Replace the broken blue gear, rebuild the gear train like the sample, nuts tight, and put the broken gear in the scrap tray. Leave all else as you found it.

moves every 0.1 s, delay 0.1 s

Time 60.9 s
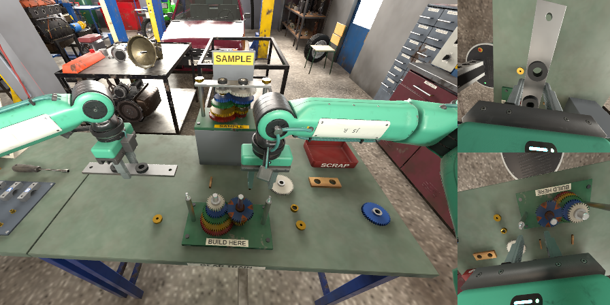C543 R517604325501600500400501504042e610553322 L428603340500600500504500600039e353559287

R481523493
R493530497
R501532499
R502532499
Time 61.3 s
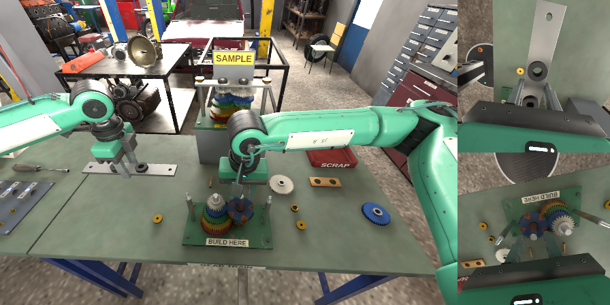C543 R508614323501600500400501504042e600558327 L428603340500600500504500600039e353559287

R501527499
R500520499
R501512499
hold
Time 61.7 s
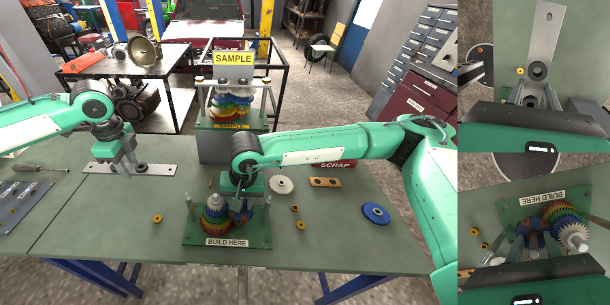C543 R508626322500600500400500504042e600566327 L428603340500600500504500600039e353559286

hold
hold
R501499500500500500460
R501499500500500500460
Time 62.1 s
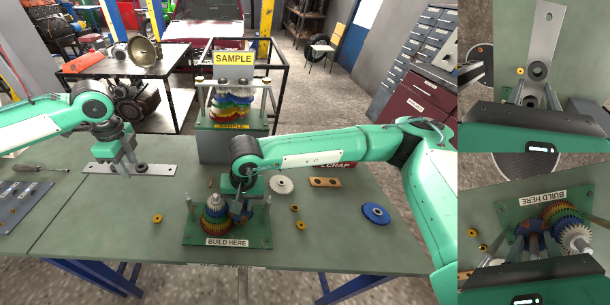C543 R508627322500600500400500504042e600566327 L428603340500600500504500600039e353559286

R501499499500500500466
hold
R501497499
R501488499
R501477499
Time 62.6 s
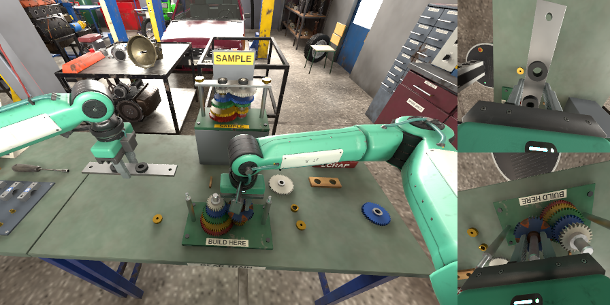C543 R508627322500600499400500504028e600566327 L428603340500600500504500600039e353559286

R501469498
R501463498e500478500 Le502500502
R501461499e499476500
R503462500e503478498
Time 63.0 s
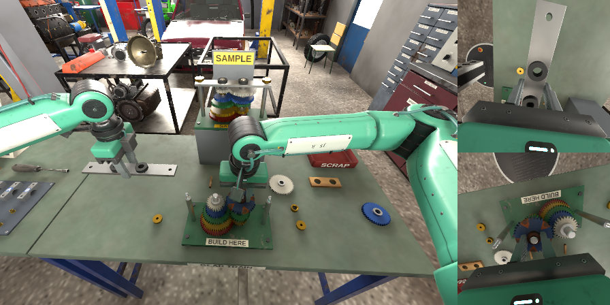C543 R508613323500600500400500504028e601559327 L428603340500600500504500600039e353559286

R513468507500501500500
R524475516500503500500
R535485525500504500500
R542495529500503500500
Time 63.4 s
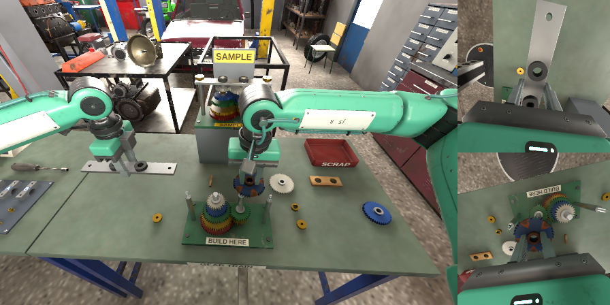C543 R515600328500600499400500507028e606551324 L428602340500600500504500600039e353558287

R544501531501503500500
R544503531501504500500e531506480
R543506531500504500500e527506481
R543509531500503500500e525505481
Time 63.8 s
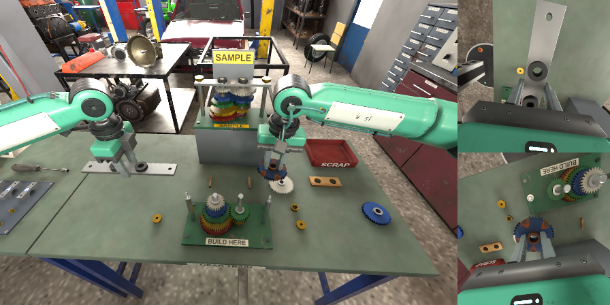C543 R533602342500600500401500512028e620554315 L428603340500600500504500600039e353559286

R542512530500503500500
R542512531501503499500
R542513530501503499500
R542513530500504500500
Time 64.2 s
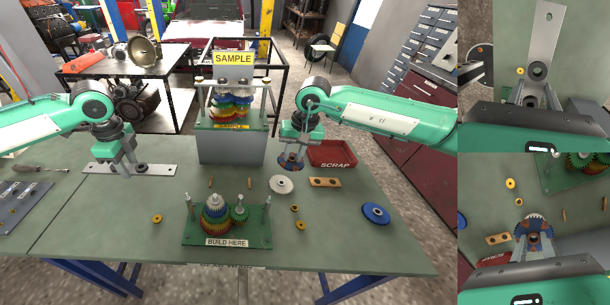C543 R551609356500600499401500517028e630557307 L427603340500600500504500600039e352559286

R541513530500504500500
R541512530501503500500
R541513530501503500500
R541513530500504500500e501503499
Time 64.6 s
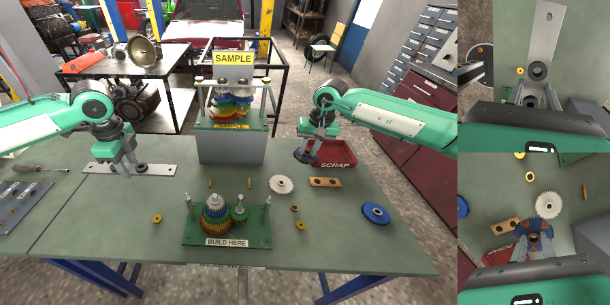C543 R570615369500600499402500522028e635560303 L427603340500600500504500600039e352559286

R540512530500503499500
R540512530501503499500
R540513530501504500500
R540513530501503500500
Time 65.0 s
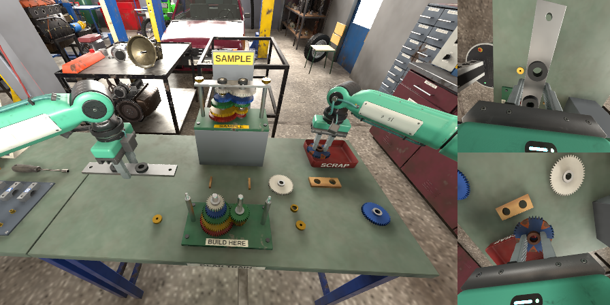C543 R588622383500600499404500527028e635562302 L427603340500600500504500600039e352559286

R540512530501503500500
R539513530500503500500
R536514528500503500500
R530515524501503499500
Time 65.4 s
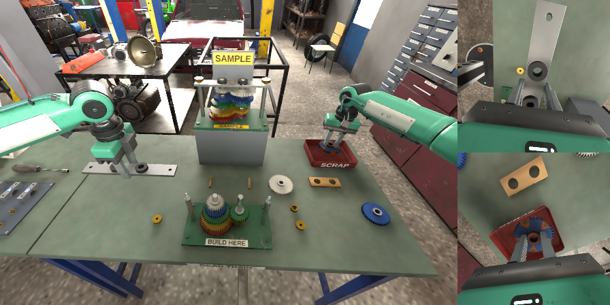C543 R606629396499600499405500531028e631565305 L427603340500600500504500600039e352559286

R520516516501502499500
R511515508
R503508503
R499501500
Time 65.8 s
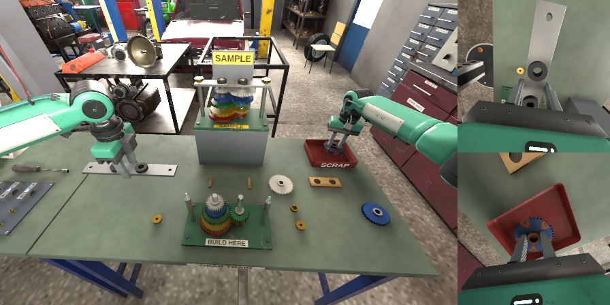C543 R615636402500600499406500534028e626569310 L427603340500600500504500600039e352559286

hold
hold
hold
hold
hold
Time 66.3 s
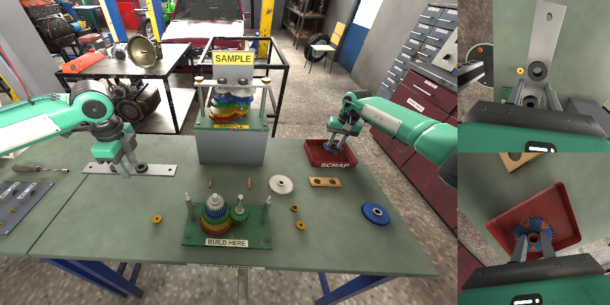C543 R614637403500600499406500533028e626569310 L427603340500600500504500600039e352559286

R498497499
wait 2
R499497498
hold
R499500498
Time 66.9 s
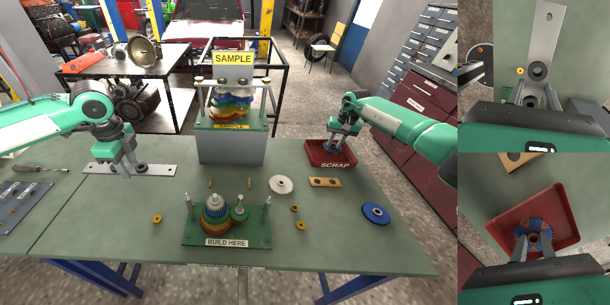C543 R614637403500600499406500534028e626569310 L427603340500600500504500600039e352559286

R499509499
R500518499
R500521499
R500519498
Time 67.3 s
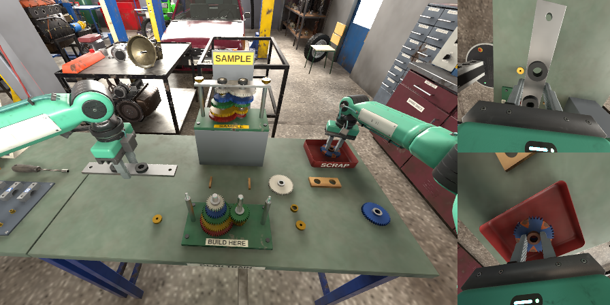C543 R614643403500600499406500534028e625571311 L427603340500600500504500600039e352559286

R500513498
R500508498
hold
hold
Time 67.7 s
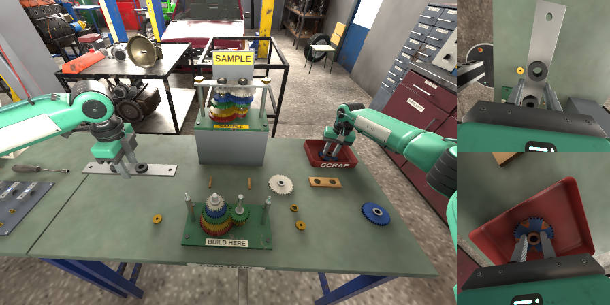C543 R614649403500600499406500534028e624575311 L427603340500600500504500600039e352559286

hold
R499499499500500500514
hold
hold
hold
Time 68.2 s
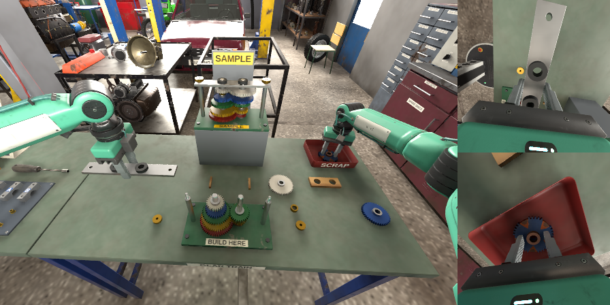C543 R614649403500600499406500534042e623575312 L427603340500600500504500600039e352559286

R500495498
R500483498
R501472493501499500500
R503468480
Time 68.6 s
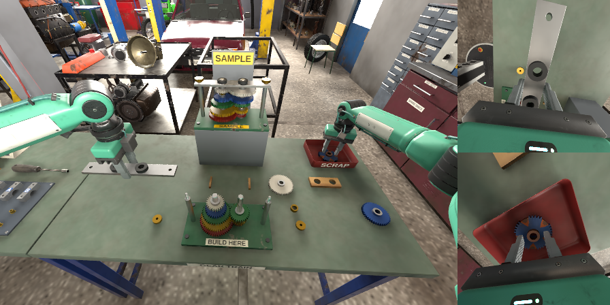C543 R613644402500600500406500533042e624574311 L427603340500600500504500600039e352559286

R506472467500499500504
R508484456e533488466
R509494450500499500500
R509500447
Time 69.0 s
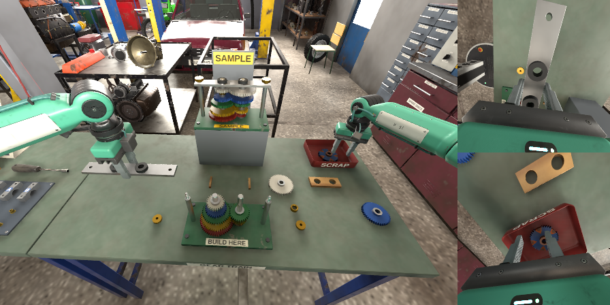C543 R616635387500600501405500532046e637567300 L427603340500600500504500600039e352559286

R509502447499499500500
R509504447
R509504447499499501500
R509503447
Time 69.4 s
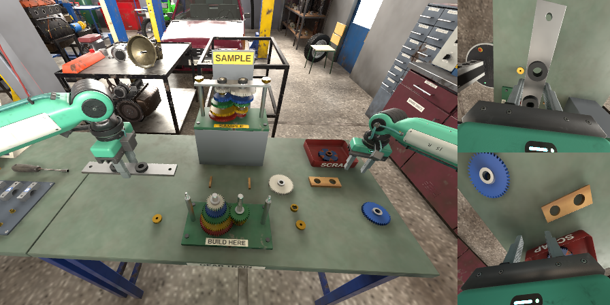C543 R620636365501600500405500530046e650566280 L427603340500600500504500600039e352559287

R509503447500499500500
R508505447
R508506449499499500500
R507508455499498500500
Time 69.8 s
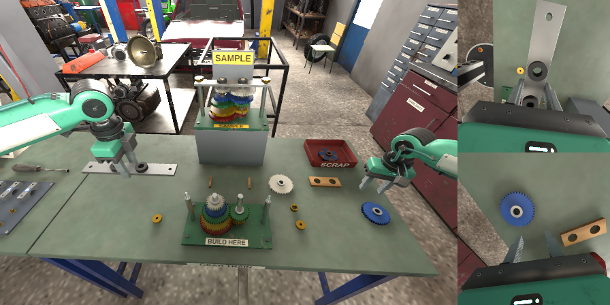C543 R623638343500600501404500529046e658564260 L427603340500600500504500600039e352559287

R505511465
R503515478
R501514490
R501508496
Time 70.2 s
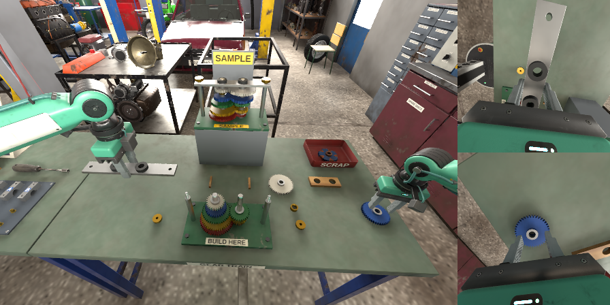C543 R625644330500600500404500528046e660562248 L427603340500600500504500600039e352559287

hold
hold
hold
R500503501500503500500
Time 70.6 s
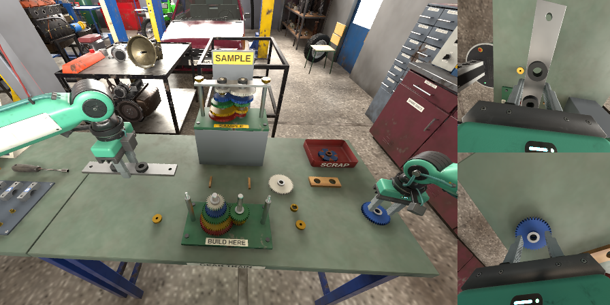C543 R626645330500600500404500528046e660563247 L427603340500600500504500600039e352559287

R502507503500505500500
R502507502
R500505500500501500500
R499503499
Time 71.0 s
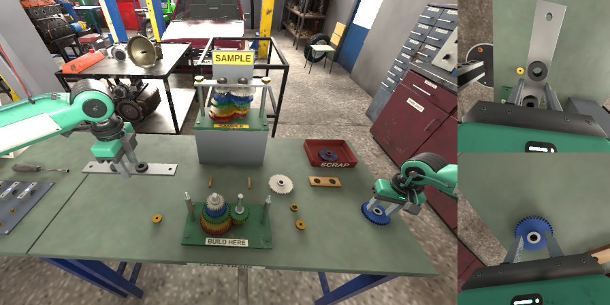C543 R626648330500600500405500532046e660563248 L427603340500600500504500600039e352559287

R499501499
hold
R500499499500500500460
R500499499500500500460
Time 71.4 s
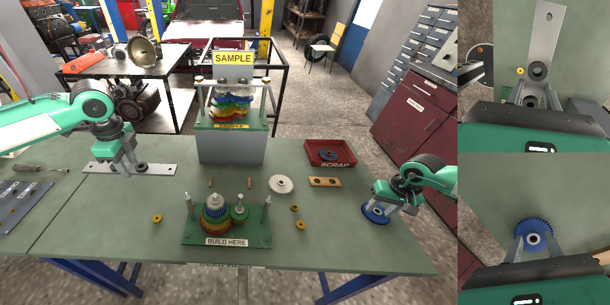C543 R626649331500600500405500532046e660563249 L427603340500600500504500600039e352559287

R499499499500500500460
R499499499
R499497499
R497487499500499500500
R492474499501498500500
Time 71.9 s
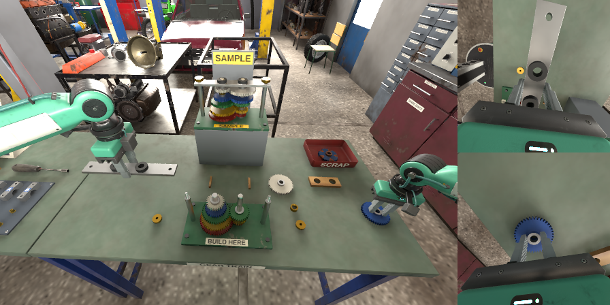C543 R626649330500600499405500532028e660563249 L427603340500600500504500600039e352559287

R479467497501497500500
R466466496500497500500
R457469496500496500500
R453473497500496500500e497499521
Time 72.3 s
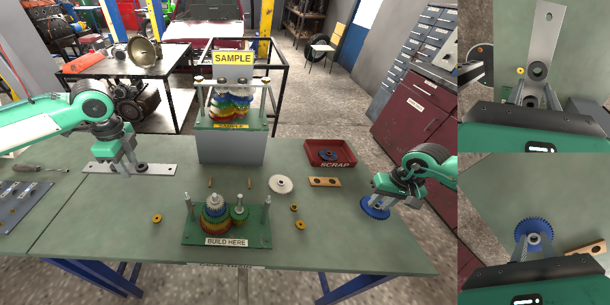C543 R618637330500600500404500529028e660562249 L427603340500600500504500600039e352559287

R451475497500497500500e496498527
R450475496500497500500
R450475495500497500500
R451475495500497500500
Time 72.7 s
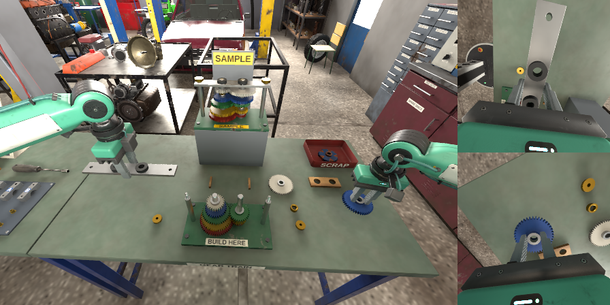C543 R597626329500600500403500524028e658562259 L427603340500600500504501600039e352559287

R451476496500497501500
R450476496500497501500
R451476495500497500500e481493544
R451475495500496500500
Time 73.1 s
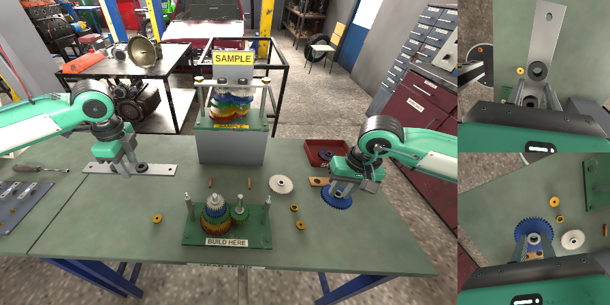C543 R576617327500600499402500519028e653562275 L427603340500600500504500600039e352559287

R451476496500496500500
R450477496500497501500
R449480495500497501500
R449483495500497500500e463489544
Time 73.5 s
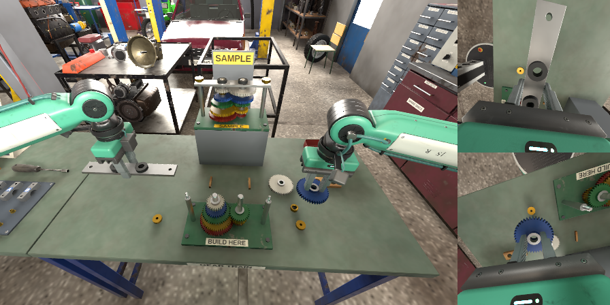C543 R555607326500600499401500514028e642559294 L427603340500600500504500600039e352559287

R448487495501497500500e457489543
R447490495501496501500e454493540
R447494495500496501500e452496537
R449498495500497501500e453496532
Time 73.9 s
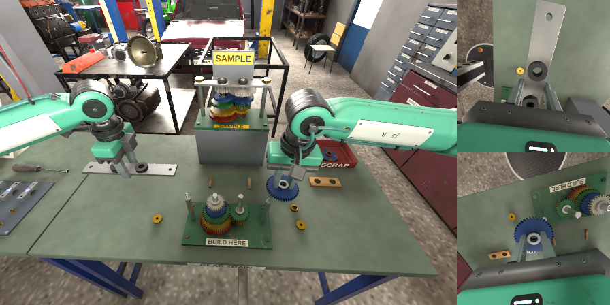C543 R532602324500600500400500509028e624555313 L428603340500600500504500600039e353559286

R454501496500497500500
R460504496500497500500
R472508497
R485511498
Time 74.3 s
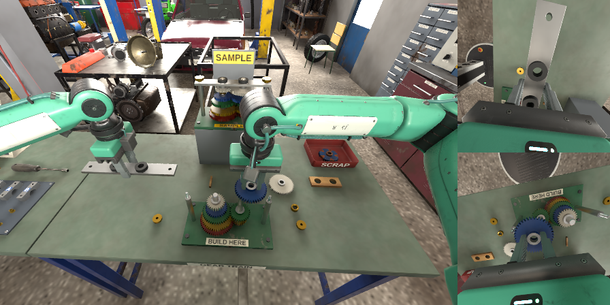C543 R512602323501600499400501505028e604553325 L428603340500600500504500600039e353559286

R495507498
hold
R501498499
hold
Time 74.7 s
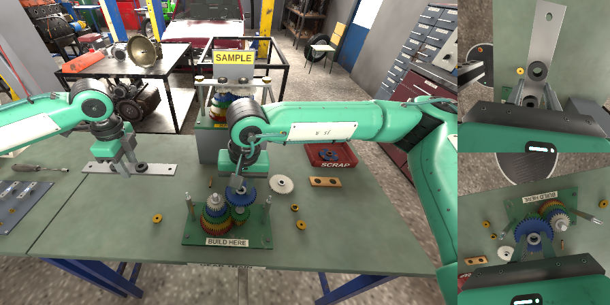C543 R507606322500600500400500504028e600555327 L428603340500600500504500600039e353559286

hold
hold
R502498499
R503498499
hold
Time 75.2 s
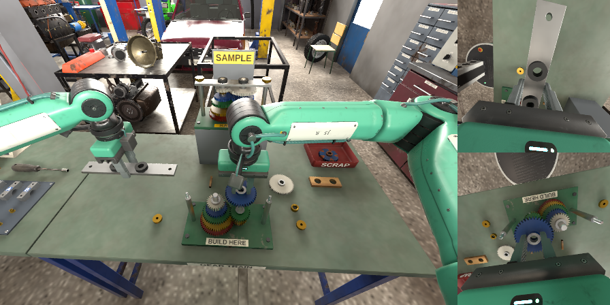C543 R507606323500600500400500504028e600555327 L428603340500600500504500600039e353559286

hold
hold
R501501499
R502504498
R502505498
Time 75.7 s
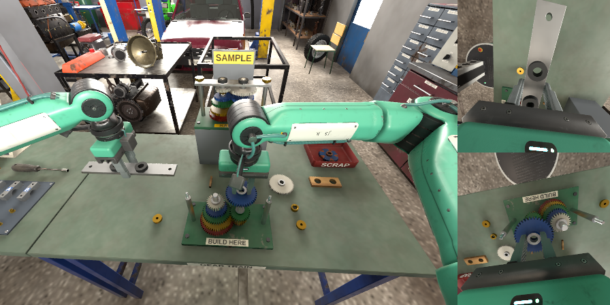C543 R508607323500600500400500504028e600556327 L428603340500600500504500600039e353559286

R501505499
R501505499
R501505499
hold
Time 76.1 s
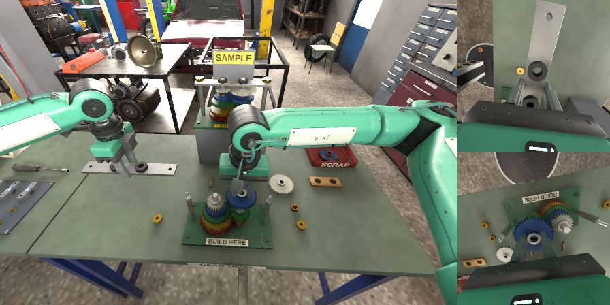C543 R508610323500600499400500504028e600557327 L428603340500600500504500600039e353559287

hold
hold
R501506499
R501515499
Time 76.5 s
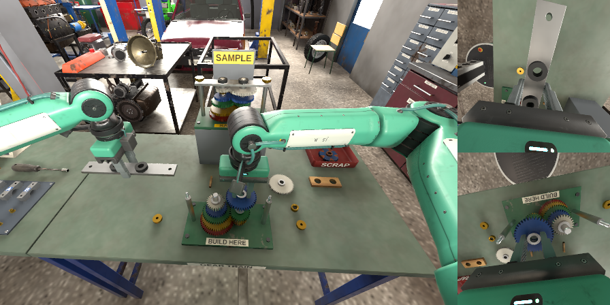C543 R508611323500600499400500504028e600558327 L428603340500600500504500600039e353559287

R501521500
R501523500
R501523500
R501521500e501510499
